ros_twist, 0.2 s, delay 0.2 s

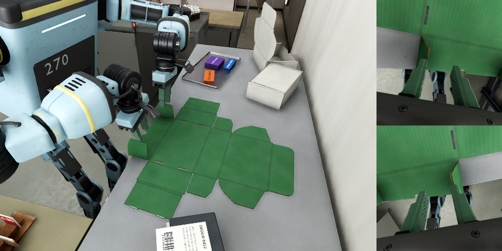R 412 -84 99, 1 20 -98, 5 -98 -20, 35. L 403 96 97, 2 -19 -98, 6 -98 19, 36. Base. Camera 756 -536 600, -29 70 -65, 92 38 1

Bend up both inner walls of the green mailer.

right_twist: {linear: {x: 0.155, y: -0.202, z: 0.012}, angular: {x: -0.05, y: -0.02, z: 0.00}}
right_gripper: {position: 0.067}
left_twist: {linear: {x: 0.132, y: 0.214, z: 0.014}, angular: {x: 0.06, y: 0.02, z: 0.00}}
left_gripper: {position: 0.067}
cmd_vel: {linear: {x: 0.000, y: 0.000}, angular: {z: 0.00}}
